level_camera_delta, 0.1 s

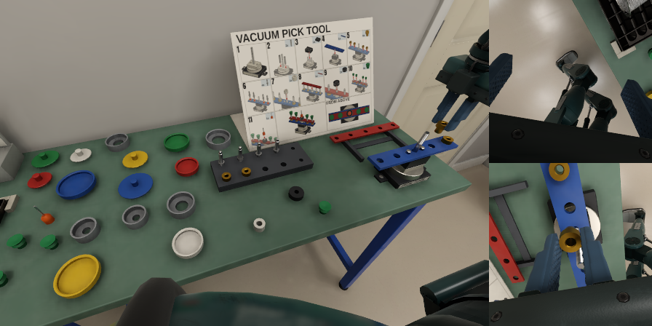R 436 303 430, -1 100 -1, 32 0 -95, 21. L -524 235 -18, -1 100 1, 46 0 89, 110. Base. Head -18 45. Camera 452, 0 71 71, 100 0 0

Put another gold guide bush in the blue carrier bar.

R511527501500500499479 L500500500 B500500500 E500500
